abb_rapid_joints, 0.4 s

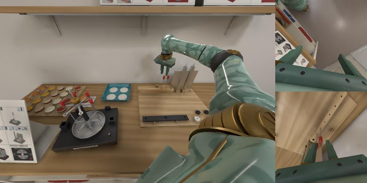R joints 111 75 -103 75 121 -113 120, 452 -597 1103, 2 -17 -99, 99 13 0, 29. L joints 124 63 -96 50 148 -149 48, 449 601 1245, 0 0 -100, -1 100 0, 110. Torso joints 383. Base. Head -40 40. Camera 116 -55 1430, 59 -50 -64, -65 -76 0
T_ROB_R: MoveAbsJ [111.4,74.5,-103.0,75.4,120.7,-113.0,119.8], vmax, fine, tool0;
T_ROB_R: g_MoveTo 28.5;
T_ROB_L: MoveAbsJ [124.0,63.0,-96.4,50.1,148.4,-149.5,47.6], vmax, fine, tool0;
T_ROB_L: g_MoveTo 110.0;
Set_torso [382.7];
Set_base [0.0,0.0,0.0];
Set_head [-40.2,39.7];

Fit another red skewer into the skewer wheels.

T_ROB_R: MoveAbsJ [106.8,75.2,-103.2,75.2,117.2,-106.1,116.3], vmax, fine, tool0;
Set_base [0.0,-0.1,0.0];
